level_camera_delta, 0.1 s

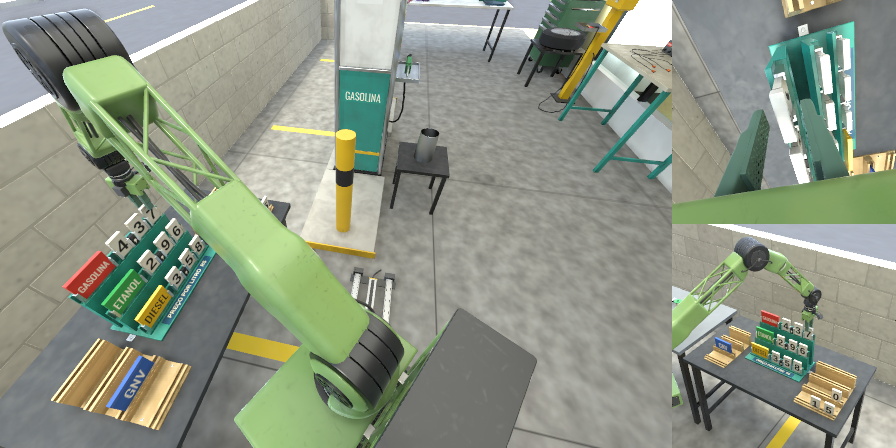R -701 703 699, -1 100 0, 98 1 -21, 34. Base. Camera 966, 0 75 66, 100 0 0

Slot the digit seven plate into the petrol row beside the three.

R505459498500500500500 B500500500
